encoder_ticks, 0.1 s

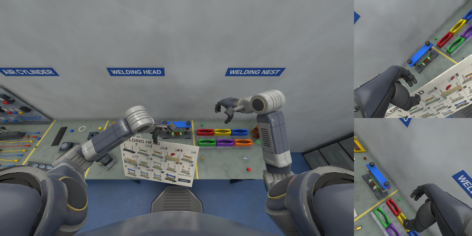R joints 59 37 -55 115 41 -93 0, 462 -229 342, -1 0 -100, 94 33 -1, 60, tips 15 10 124, 24 84 126, 6 84 126, -9 40 66, -21 39 59. L joints 43 46 -84 121 34 -103 52, 364 97 289, -27 4 -96, -95 14 28, 30, tips 15 -25 124, 24 -69 126, 6 -70 126, -10 -40 66, -21 -39 59. Torso joints 770. Base. Head 0 54. Camera 106 0 821, 58 0 -81, 0 -100 0
2715,2472,1418,3353,2513,985,2048,60,15,10,124,24,84,126,6,84,126,-9,40,66,-21,39,59,2535,2571,1096,3428,2433,871,2644,30,15,-25,124,24,-69,126,6,-70,126,-10,-40,66,-21,-39,59,770,0,0,2048,2048,2667

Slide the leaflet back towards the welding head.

2715,2472,1418,3353,2513,985,2048,60,15,10,124,24,84,126,6,84,126,-9,41,66,-21,39,59,2556,2553,1062,3428,2407,889,2641,30,15,-24,125,23,-69,126,6,-69,126,-10,-40,66,-21,-39,59,770,0,0,2048,2048,2667
